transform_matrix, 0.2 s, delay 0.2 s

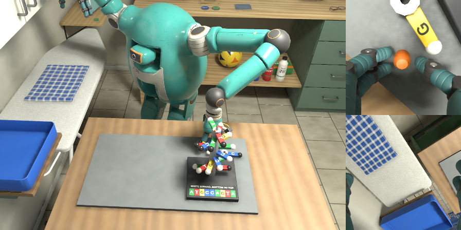R 313 -201 459, 0 0 -100, 0 100 0, 126, tips 0 -75 146, 12 74 147, -12 74 147. L 288 439 33, 0 0 -100, 99 -17 0, 28, tips 0 23 145, 12 -22 147, -12 -22 147. Base. Camera 1139 821 949, -64 -43 -64, -56 83 0
right matrix: -1.000 0.000 0.002 0.313 0.000 1.000 0.000 -0.201 -0.002 0.000 -1.000 0.459; gripper: 0.126; thumb: 0.000 -0.075 0.146; index: 0.012 0.074 0.147; middle: -0.012 0.074 0.147
left matrix: 0.168 0.986 -0.001 0.288 0.986 -0.168 0.000 0.439 -0.001 -0.001 -1.000 0.033; gripper: 0.028; thumb: 0.000 0.023 0.145; index: 0.012 -0.022 0.147; middle: -0.012 -0.022 0.147
base: 0.000 0.000 0.000

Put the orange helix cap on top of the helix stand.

right matrix: -1.000 0.000 0.002 0.313 0.000 1.000 0.001 -0.201 -0.002 0.001 -1.000 0.459
left matrix: 0.169 0.986 -0.001 0.288 0.986 -0.169 0.000 0.439 -0.001 0.000 -1.000 0.031; gripper: 0.019; thumb: 0.000 0.018 0.145; index: 0.012 -0.017 0.147; middle: -0.012 -0.017 0.147
